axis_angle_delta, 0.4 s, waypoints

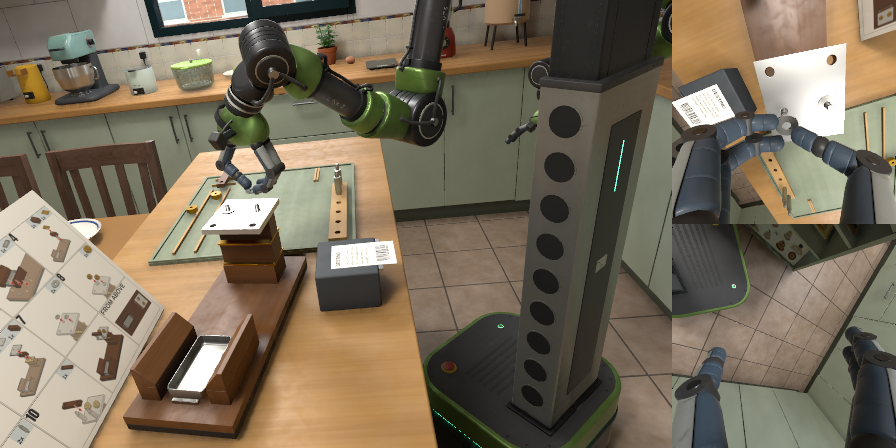R 150 -223 856, 42 -2 -91, 91 -4 42, 126, tips 0 -75 146, 12 74 147, -12 74 147. L 137 659 1066, -1 2 -100, 90 44 0, 8, tips 0 16 129, 12 -14 131, -12 -6 130. Base. Camera -565 978 1386, 73 -50 -47, -61 -78 -11

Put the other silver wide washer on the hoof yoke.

right index: 0.0 0.0 0.0; middle: 0.0 0.0 0.0
left position: -0.2 -0.2 -1.7; rotation: -0.99 0.12 0.01 0.6; gripper: 0.0; thumb: 0.0 -0.3 -0.1; index: 0.0 0.5 -0.3; middle: 0.0 0.0 0.0
base: 0.0 0.0 0.0
